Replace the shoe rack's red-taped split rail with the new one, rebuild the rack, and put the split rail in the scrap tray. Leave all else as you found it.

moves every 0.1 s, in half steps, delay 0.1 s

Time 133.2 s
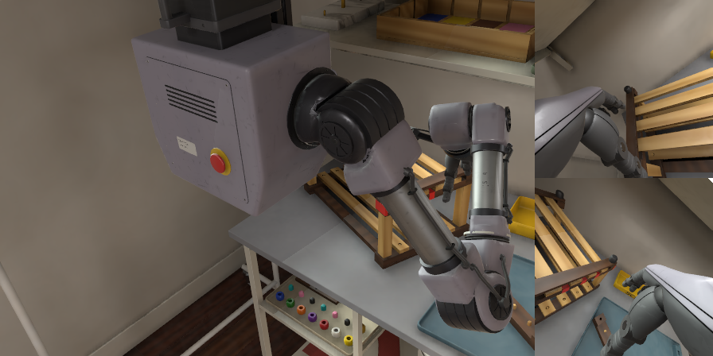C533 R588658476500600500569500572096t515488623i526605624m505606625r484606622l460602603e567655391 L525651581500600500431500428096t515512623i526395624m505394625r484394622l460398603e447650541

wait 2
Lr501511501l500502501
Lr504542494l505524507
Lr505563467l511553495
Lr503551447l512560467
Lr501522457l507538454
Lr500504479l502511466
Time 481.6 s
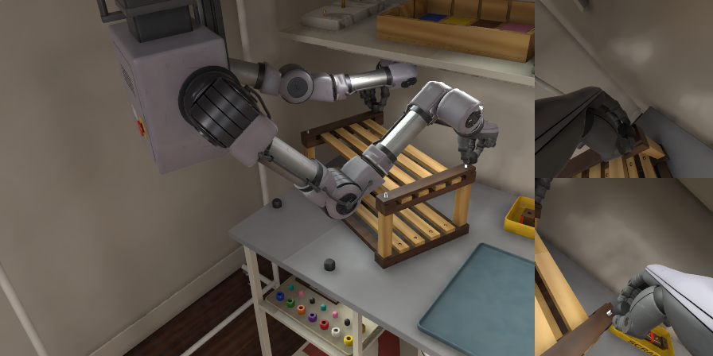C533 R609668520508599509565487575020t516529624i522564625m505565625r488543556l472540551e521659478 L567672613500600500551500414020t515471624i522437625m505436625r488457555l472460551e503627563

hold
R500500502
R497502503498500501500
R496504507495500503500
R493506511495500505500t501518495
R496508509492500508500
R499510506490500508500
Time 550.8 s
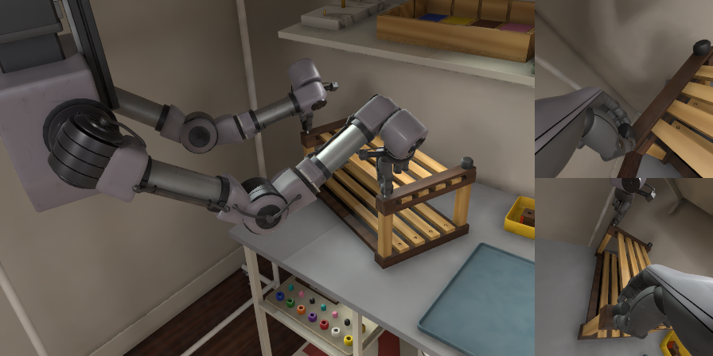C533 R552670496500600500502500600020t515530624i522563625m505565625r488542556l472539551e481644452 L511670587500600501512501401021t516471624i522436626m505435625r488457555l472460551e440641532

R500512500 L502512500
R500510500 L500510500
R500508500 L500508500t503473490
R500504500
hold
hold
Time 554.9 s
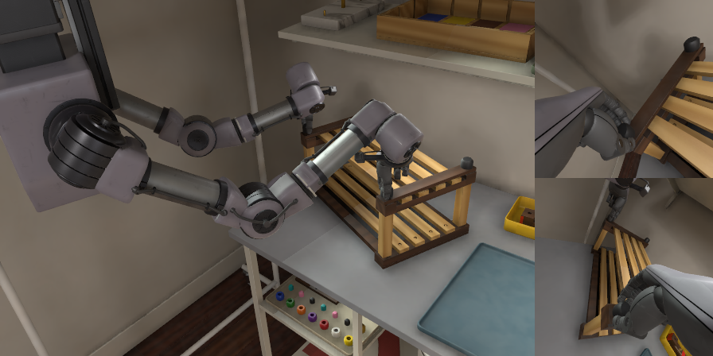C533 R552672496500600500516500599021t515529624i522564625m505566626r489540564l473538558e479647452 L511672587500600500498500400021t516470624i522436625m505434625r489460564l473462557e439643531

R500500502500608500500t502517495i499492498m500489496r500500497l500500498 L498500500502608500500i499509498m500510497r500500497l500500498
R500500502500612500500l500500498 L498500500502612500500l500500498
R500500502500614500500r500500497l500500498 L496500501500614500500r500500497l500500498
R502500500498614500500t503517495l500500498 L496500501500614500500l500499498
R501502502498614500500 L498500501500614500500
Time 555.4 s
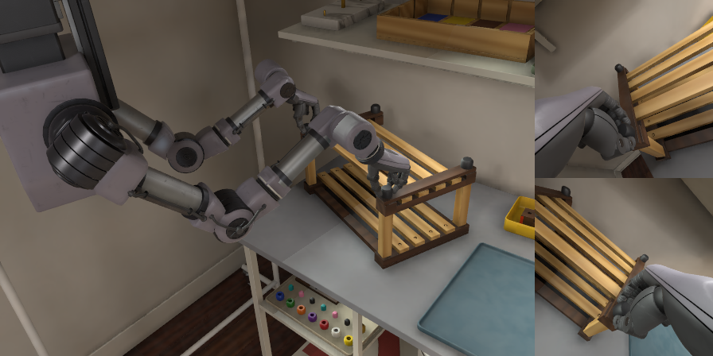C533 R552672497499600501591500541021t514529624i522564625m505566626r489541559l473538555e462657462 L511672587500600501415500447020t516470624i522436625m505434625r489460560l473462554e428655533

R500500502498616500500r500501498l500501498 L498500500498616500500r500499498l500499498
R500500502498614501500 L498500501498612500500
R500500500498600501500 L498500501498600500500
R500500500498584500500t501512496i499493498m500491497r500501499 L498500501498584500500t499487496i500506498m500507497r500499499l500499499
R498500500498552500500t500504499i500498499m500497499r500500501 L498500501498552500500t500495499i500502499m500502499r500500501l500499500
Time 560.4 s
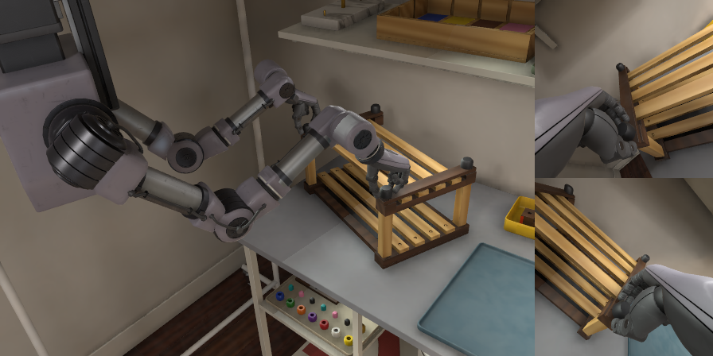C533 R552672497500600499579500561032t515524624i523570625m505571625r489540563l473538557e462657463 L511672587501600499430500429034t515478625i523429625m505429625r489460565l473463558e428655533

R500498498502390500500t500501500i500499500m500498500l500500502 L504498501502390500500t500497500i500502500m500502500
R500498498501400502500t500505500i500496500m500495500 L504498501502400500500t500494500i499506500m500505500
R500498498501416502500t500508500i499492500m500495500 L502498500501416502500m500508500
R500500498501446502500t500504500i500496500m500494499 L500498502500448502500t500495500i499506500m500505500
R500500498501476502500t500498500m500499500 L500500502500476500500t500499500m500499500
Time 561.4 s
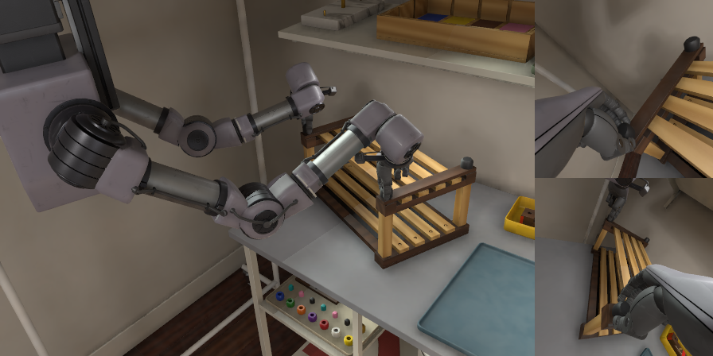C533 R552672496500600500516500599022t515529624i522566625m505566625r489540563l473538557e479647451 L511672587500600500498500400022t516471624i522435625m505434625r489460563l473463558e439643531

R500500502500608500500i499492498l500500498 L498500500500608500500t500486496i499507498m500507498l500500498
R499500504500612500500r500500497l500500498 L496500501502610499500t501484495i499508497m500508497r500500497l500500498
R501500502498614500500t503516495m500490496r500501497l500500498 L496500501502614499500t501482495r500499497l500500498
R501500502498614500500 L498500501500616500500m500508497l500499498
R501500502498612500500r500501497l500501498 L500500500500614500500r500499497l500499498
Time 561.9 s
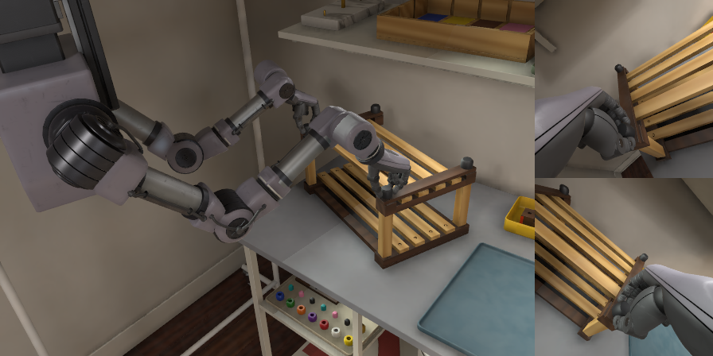C533 R552672497499600501591500541022t515529624i522566625m505566625r488541559l473538554e462657462 L510672587500600501415501447021t516471624i522435625m505434625r488459559l473463554e428656533

R501500502498614500500 L498500500500614500500r500499498l500499498
R501500502498614500500 L498500501500612500500
R501500502498602500500r500501499l500501498 L500500502498600501500
R501500502498584500500t501512497i500494499m500493498l500501499 L500500502498584501500t500487496i500506499m500506498r500499499l500499499
R500500500498552501500t500504499i500498499m500498499l500500501 L498500501498552500500t500496499i500502500m500502500r500499500l500499500
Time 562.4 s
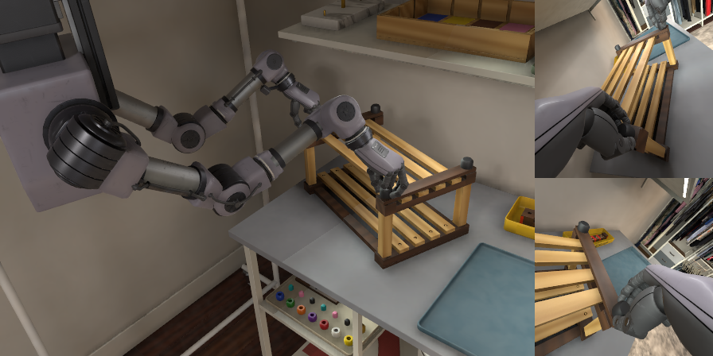C533 R553672497500600501585500447022t515529624i522566625m505566625r488542556l472539552e460649476 L510672587500600502409500540021t516471624i522435625m505434625r488458556l473461552e426652554

R500500500498522501500t500499500i500501500m500501500r500499501l500499501 L498500500498524500500t500501500i500499500m500499500r500501500l500500501
R500500498500506500500 Lr500501501l500501501
R500500500500496500500t500499500i500501500 L500500500498496501500i500499500
R498500500500464502500i500501500m500501500 L500500500498464501500t500501500i500499500m500499500
R498500501500430502500t501498500i500503500m500503500 L500500500500430500500t500503500i500497500m500497500
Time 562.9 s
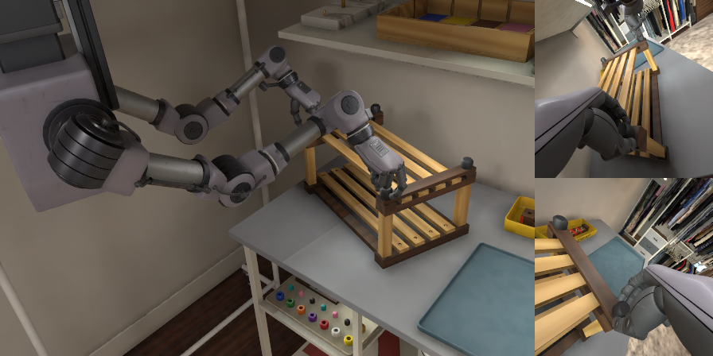C533 R553672497500600500577500437026t515527624i522567625m505568625r488541557l473539552e463645478 L510672587500600500415500552025t516473625i522433625m505433625r488458557l473462553e428647559

R497502497500404500500t501497500m500504500 L501502496500404500500t500504500i500496500m500496500
R499500498500392498500t500497500m500502500r500500501l500500501 L501502496500392500500
R499498498500388498500i500501500r500499504l500499504 L502500499500386500500i500499500
R499500498500386500500r500499505l500499505 L502500499500384500500m500501500r500501504l500501503
R500500498502388500500t500499500r500499506l500499505 L504498499502388500500m500501500r500501505l500501505
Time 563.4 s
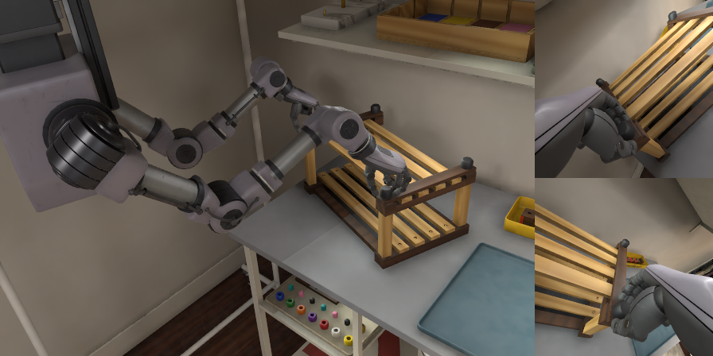C533 R552672497500600500597500523032t515524624i523570625m505571626r488541559l473538555e458656469 L510673587500600499407500464032t516477625i523430625m505429625r488458557l473462553e426656541

R500498498502386500500r500500505 L504500499502386500500t499501500r500501506l500501505
R499498498502386500500r500500504l500500502 L504500501502388500500r500501505l500500504
R500498498502390500500t500501500i500498500m500498500 L503498503502390500500t499498500i500501500m500502500r500501504
R500498498501402502500t500505500i500495500m500494500 L504498501502400500500t500494500i500504500m500505500r500500503
R500498498501418502500t500508500 L502498500502418500500i500504500m500505500
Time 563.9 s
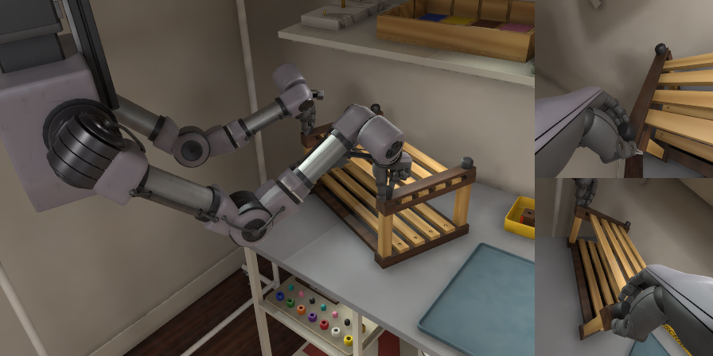C533 R552672496501600500531500595031t515524624i522569625m505570626r489540566l473538559e473653453 L511673587501600500482500402031t515476625i523430625m505431625r489460565l473463559e434649530

R500500498501450502500t500504500i500495500m500494500 L500498502502450500500t500495500i500504500m500505500
R500500498501482502500t500498500i500495500m500499500 Lt500500499i500505500m500499500
Rt500504499i500497499m500497498 L498500501500498502500t501495499i500501500m500502499
R498500500500500500500t501512497i500495498m500494497r500500498l500500498 Lt502487497i500504499m500506498r500500497l500500498
Rt502520495i499493498m500492497r500500497 L500500500t502484496i500504498m500507497
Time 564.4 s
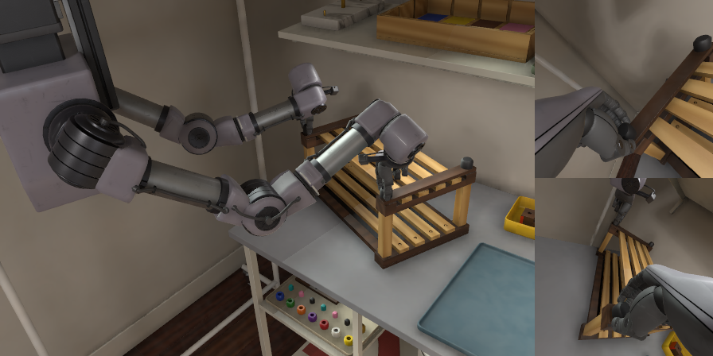C533 R552672496500600500501500600024t515526624i522565625m505566625r489540566l473538559e481645451 L511672587500600501513501401024t515473624i522434626m505434625r489460566l473463559e440642532

R500500500i499492498m500491497l500500497 Lt501488497m500505498r500500497l500500497
R500500500500506500500t502518495i499491498r500500497 L500500500500506500500t501487497i500505499m500506498r500500497
R500500500500534500500i499490497r500500497l500500498 L502500499500532500500i500506499r500500497l500500498
R500500502500564500500m500490496l500500498 L500500498500564500500r500500497l500500498
R499500504500590500500r500500497l500500498 L499500498500590500500t502487496r500500497l500500498
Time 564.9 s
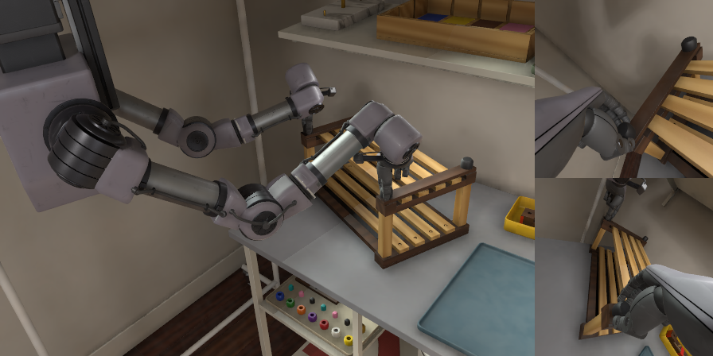C533 R552672496500600500518500598022t515528624i522565625m505565625r489540561l473538556e479648451 L511672587500600500496500400022t515471624i522434625m505434625r489460561l473462555e439644531

R500500502500606500500 L498500500500606500500t502486496i499507498m500507497l500499498
R500500502500612500500r500501497l500501498 L498500501500612500500t502484495i499508498m500508497r500499497l500499498
R501500502500614500500 L498500500500614500500t501482495i499509498l500499498
R501500502498614500500 L498500500500614500500i499509497m500508497l500499498
R501500502498614500500m500491497r500501499l500501498 L498500500500614500500r500499499
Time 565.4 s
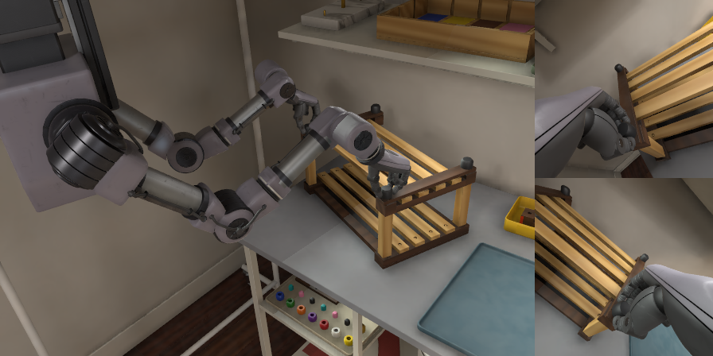C533 R552672497499600501591500541022t514528624i522565625m505565625r488541557l473539553e462657462 L511673587500600500415500447021t516471624i522434625m505435625r488459557l473461552e428655533

R501500502498616500500 L498500501500614500500l500499499
R501500502498610500500 L498500501500610500500
R501500502498600500500 L498500501500600500500
R502500500498584501500t502514496i499493498m500493497r500501499l500501500 L498500501498584501500t501487496i499507498m500506498r500499500
R500500498498554501500t501505499i500498499m500498499r500501500 L500500502498552501500t500496499i500502500m500502500r500499500
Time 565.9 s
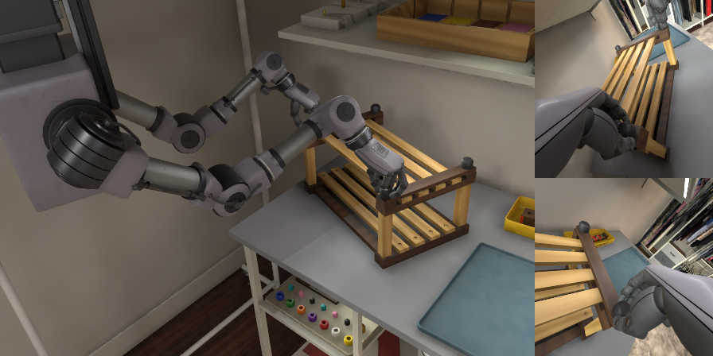C533 R553673497500600501585500447022t514528624i522565625m505565625r488542556l472539551e460649476 L510673587501600502409500540021t515471624i522434625m505435625r488458556l472460551e426652554

R500500500498524500500t500499500i500501500m500501500r500499500l500499500 L500500500498524500500t500501500i500499500m500499500r500501500
Rr500499501l500499500 Lr500501500
R500500500500494502500t500499500i500501500 L498500500500496502500i500499500m500499500
R500500500500464502500t500499500m500501500 L500500500500464502500t500501500i500499500m500499500
R498500500500430500500t500497500i500503500m500503500 L500500498500430500500t500503500i500497500m500497500
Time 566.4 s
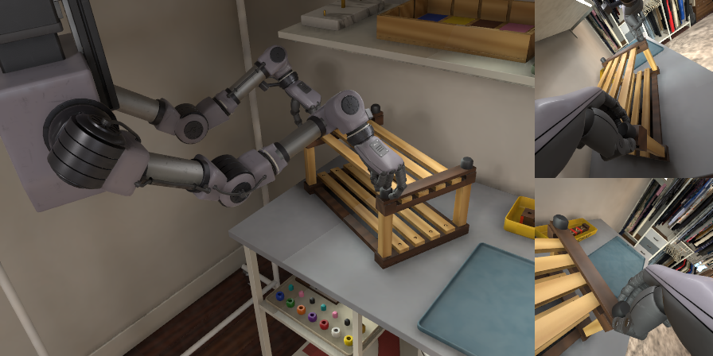C533 R553672497500600500578501437026t514526624i522567625m505567626r488542557l472539551e463645478 L510672587500600501415500552025t515473625i522432625m505433625r488458556l472460551e428647559

R497502497500404500500t500496500i500504500m500504500 L499502496500404500500t500504500i500497500
R499500498500394500500t500497500i500503500 L502502499500392500500i500498500r500500501l500500501
R500498498500388498500r500499502l500500502 L504500499500386498500m500499500r500501505l500501504
R499498498500386498500r500499505l500499504 L502500499500384498500m500499500r500502506l501502505
R499500498500386500500r500499505l500499505 L502500499500386500500r500502506l501502506
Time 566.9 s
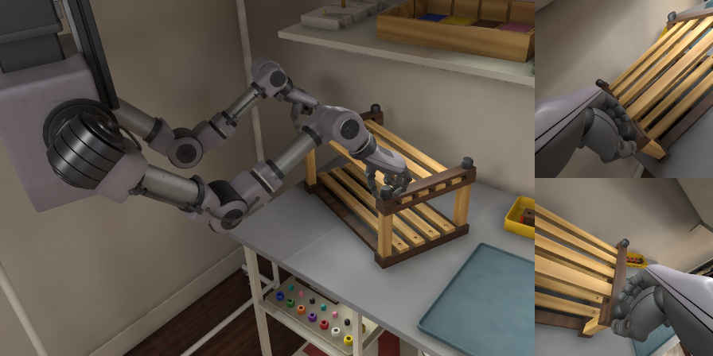C533 R552673497500600500597500523033t514523624i523571625m505571626r488541558l473539552e458656469 L511673587501600500407500464032t515477625i523429625m505430625r488459559l473461553e426656541

R500500500502386500500t501500500r500499506l500499505 L504500501502386500500r500500505
R500498500502388500500l500499504 L504498501502388500500l500500503
R499498498501388502500t501502500i500498500m500497500r500500504l500500503 L502498500502388500500t500497500i500501500m500502500r500500503
R501498496501402502500t500505500i500495500m500494500r500500502l500500502 L501498502502400500500t500494500i500505500m500505500
R501498496501418502500t500506500 L501498502502418500500i499508500m500505500
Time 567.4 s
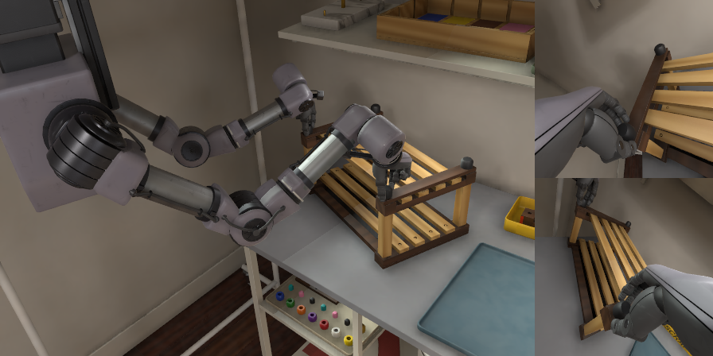C533 R552673496501600499530501595031t515524624i523570625m505570626r489540566l473538559e473653454 L511673587501600500483500401031t515476625i523430625m505430625r489460566l473462559e434649530

R500500498501450502500i500495500m500494500 L500498502501448502500t500495500i500505500m500505500
R500500498501476502500t500499500i500495500m500499499 L500500502500476502500t500500499m500501500
R498500500t500503499i500498499m500497498 Lt501492498i500502499m500504498r500500499
R498500500500506500500t500511497i500496498m500495497r500500498l500500498 L500500500500506500500t502484496i500506498m500506497r500500497l500500498
R500500500500536500500t501518495i500494498m500492497r500500497 L500500498500536500500t503479494i499508498m500508497
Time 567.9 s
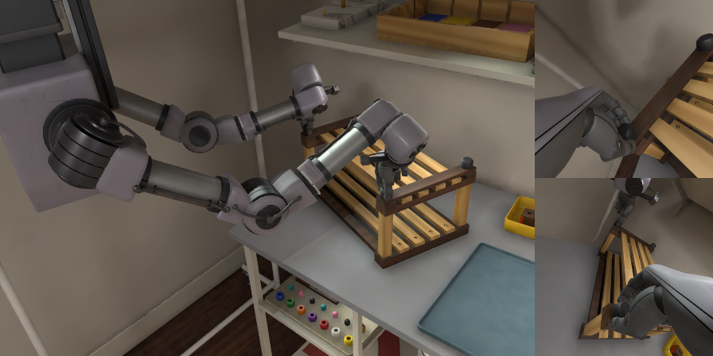C533 R552672496500600500499500600024t515526624i522565625m505566625r489540566l473538559e481644452 L511673587500600500515500401024t514473624i522434625m505434625r489460566l473462559e441641532

R500500502500570500500t501520494i499492498m500491497l500500497 L500500498500570500500t502486496i500506498m500505498r500500497l500500497
R499500504500594500500t502518495m500490497r500500497 L498500500500594500500m500506498r500500497
R500500502500608500500t502515496i500494498m500491497r500500497l500500498 L498500500502608500500i499507498r500500497l500500498
R501500502500612500500t503517495i499493498m500490496l500500498 L496500499502610500500t501485496i499508498m500507498r500500497l500500498
R501500502498614500500r500500497l500500498 L496500499500612500500t501483495i499509498m500508497r500500497l500500498
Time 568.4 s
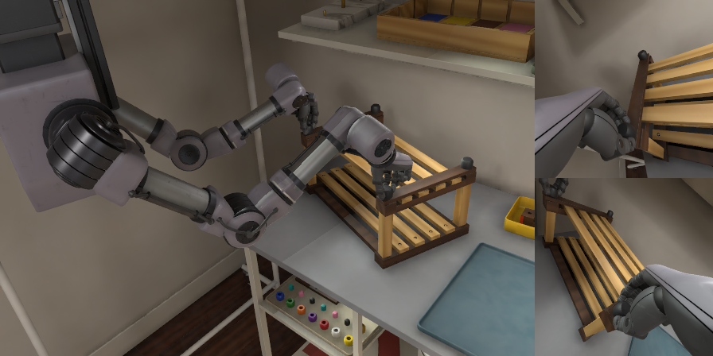C533 R552673497499600501567500574021t514529624i522564625m505566625r489540561l473538556e469655456 L511673587500600500443500418022t516471624i522434625m505434625r489460561l473462555e432652530

R501500502498612500500l500500498 L498500501500612500500i499510498l500499498
R501500502498614500500t503517495r500501497l500501498 L500500500500614500500r500499498l500499498
R502500500498612500500 L498500500500612500500t500483495r500499498l500499498
R501500502498610500500 L498500501498610500500
R501500502498598501500m500490497r500501498l500501498 L498500501498600500500
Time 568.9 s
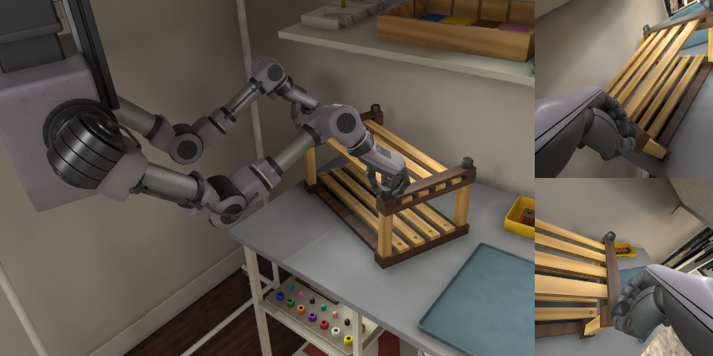C533 R552673497500600502598501479021t515529624i522564625m505566625r488541558l473539553e458654472 L511673587500600502400500507022t515471624i522434626m505434625r488459557l473461552e425655546

R500500500498582501500t502513497i500494499m500492498r500501499l500501499 L498498501498582501500t501487497i499507498m500506498r500499499l500499499
R500498498498552500500t501504499i500498499m500497499l500499500 L500498502498550501500t500495499i500502499m500502499r500499500l500499500
R500500500498522500500t499500500i500500499m500500499r500499501l500499501 L500500502498522500500t501500500i500499500m500499500r500500501l500500501
Rt500499500i500501500m500501500 Lt500500499r500501501l500501501
R498500500500494502500i500501500m500501500 L500500500500496502500t500501500i500499500m500499500
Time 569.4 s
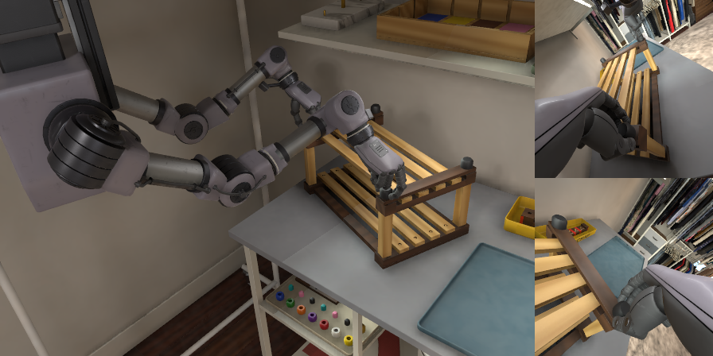C533 R553673497500600500575500434024t515527624i522565625m505567625r488541557l473538552e463645478 L510673587501600500417501555024t516472624i522433626m505433625r488459557l472461552e428647559

R498500500500464502500t500499500i500501500m500501500 L500500498500464502500
R498500500500430500500t500497500i500503500m500503500 L500500498500430500500t500503500i500497500m500497500
R497502497500404500500t500496499i500503500m500504499 L499504496500404500500t500504500i500496500
R499500498500394500500i500503500 L501502496500394500500i500497500
R500498498500388498500t500499500m500501500r500500501l500500501 L502498499500386500500t500502500r500500503l500501503
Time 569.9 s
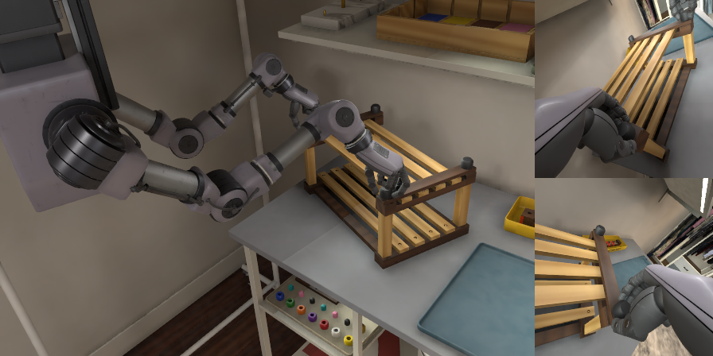C533 R552673497499600500598501482031t515524624i522569625m505571625r488541557l473538553e458652474 L510673587500600500400500505032t515476624i523429626m505430625r488459557l473461552e426654551

R499500498502388499500r500499504l500499503 L502500500500384500500r500501506l500501505
R499500498502388500500r500499506l500499505 L504500501500386500500l500501505
R500498498500386500500r500499506l500499505 L504500499502388500500r500500505l500500504
R500496498500388500500r500500505 L504498499502388500500
R500500498501390502500t500501500m500498500l500500502 L502498500502390500500t500498500i500502500m500502500r500500503l500500502
